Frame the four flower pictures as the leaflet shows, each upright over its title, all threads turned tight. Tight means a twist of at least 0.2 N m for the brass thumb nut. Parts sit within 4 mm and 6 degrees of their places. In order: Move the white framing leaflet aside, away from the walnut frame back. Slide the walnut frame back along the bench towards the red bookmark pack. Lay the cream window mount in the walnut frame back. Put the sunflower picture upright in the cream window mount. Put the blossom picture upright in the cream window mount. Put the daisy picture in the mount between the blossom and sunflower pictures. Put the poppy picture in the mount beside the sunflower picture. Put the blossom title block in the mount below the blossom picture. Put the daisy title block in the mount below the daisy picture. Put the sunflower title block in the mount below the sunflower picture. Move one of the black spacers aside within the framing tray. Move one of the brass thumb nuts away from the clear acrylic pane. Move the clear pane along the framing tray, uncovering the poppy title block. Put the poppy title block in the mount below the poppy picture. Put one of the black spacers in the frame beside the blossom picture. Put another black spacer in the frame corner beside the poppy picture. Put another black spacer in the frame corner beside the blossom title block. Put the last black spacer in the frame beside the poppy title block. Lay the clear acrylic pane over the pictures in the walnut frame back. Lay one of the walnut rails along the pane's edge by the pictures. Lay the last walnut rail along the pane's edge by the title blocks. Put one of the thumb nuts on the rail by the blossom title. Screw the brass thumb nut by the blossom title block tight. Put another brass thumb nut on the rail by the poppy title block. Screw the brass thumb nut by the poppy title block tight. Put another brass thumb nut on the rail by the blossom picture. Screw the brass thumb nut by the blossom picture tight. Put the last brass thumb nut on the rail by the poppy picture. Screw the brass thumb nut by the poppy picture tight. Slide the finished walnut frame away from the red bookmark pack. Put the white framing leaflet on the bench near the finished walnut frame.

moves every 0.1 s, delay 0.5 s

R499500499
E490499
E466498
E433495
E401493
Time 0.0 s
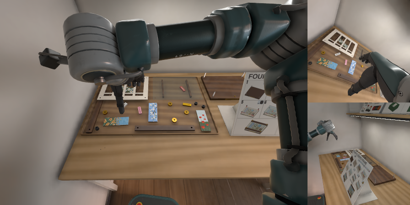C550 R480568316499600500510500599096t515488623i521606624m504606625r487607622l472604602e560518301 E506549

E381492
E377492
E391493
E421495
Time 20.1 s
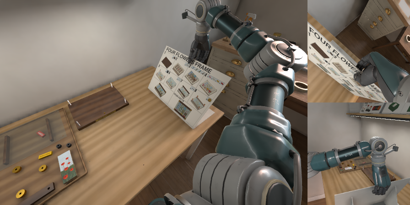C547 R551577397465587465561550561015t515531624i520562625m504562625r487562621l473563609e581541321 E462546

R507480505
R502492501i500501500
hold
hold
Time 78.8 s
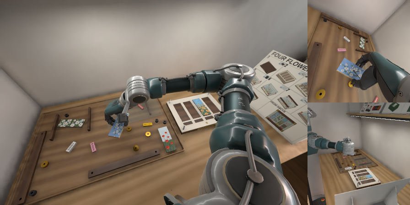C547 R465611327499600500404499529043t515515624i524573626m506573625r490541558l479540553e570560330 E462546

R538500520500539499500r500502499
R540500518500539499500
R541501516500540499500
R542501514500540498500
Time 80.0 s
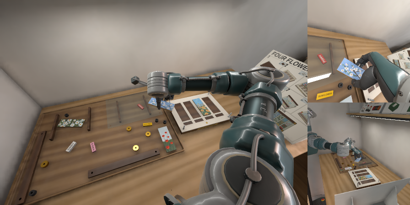C547 R515610355499600501548500588043t515515624i524573626m506573625r490543556l478541551e585557320 E462546

R511526499499509499500
R501524498
R499519498t502513498
R499510498
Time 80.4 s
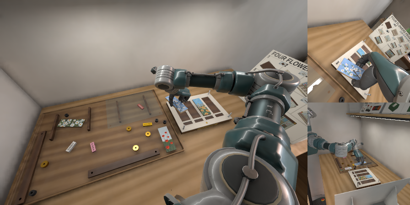C547 R535613358499600500589501546043t515515624i524573626m506573625r490543556l478541551e589557317 E462546

hold
hold
R500501499502500501500
R500504498
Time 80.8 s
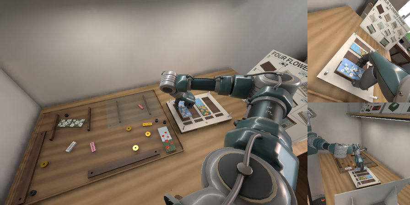C547 R542623358500600499596500527043t515515624i524573626m506573625r490543556l478541551e589559316 E462546

R500505498
R499503498
R499501499
hold
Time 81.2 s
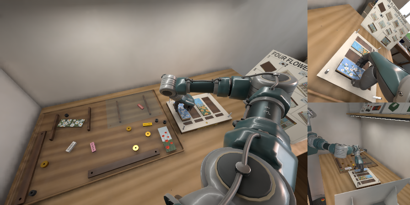C547 R542626358500600499596500527043t516515624i524573626m506573625r490543556l478541551e589559317 E462546

hold
R500501498501499500500
R501502498t500509500i499494499m500496499
Rt500503500i500498500m500499500
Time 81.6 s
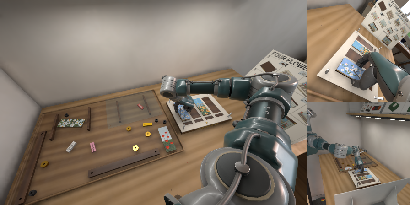C547 R542628358499600501596500527043t516515624i524573626m506573625r490543556l478541551e589559316 E462546

Rt500500499i500501500m500501500
Rt500500499i500502500m500502500
Rt500499500i500503500m500503500
Rt500499500i500504500m500504500
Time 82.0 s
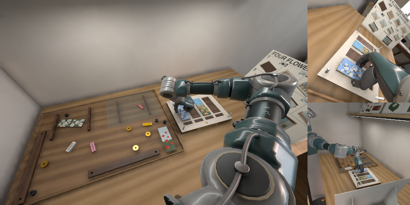C547 R542628358499600502596500528043t516515624i524573626m506573625r490543556l478541551e589559316 E462546

Rt500498500i500505500
Rt500499500m500504501
Rt500501500i500504500
Rt500502500
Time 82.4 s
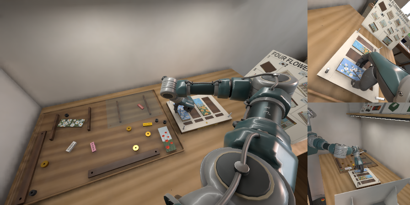C547 R542628358500600502596500528046t516512624i524573626m506574625r490543556l478541551e590559316 E462546

R499500499i500502500m500503501
R497500498m500504501
R495499497i500500501
R497499498i500499500
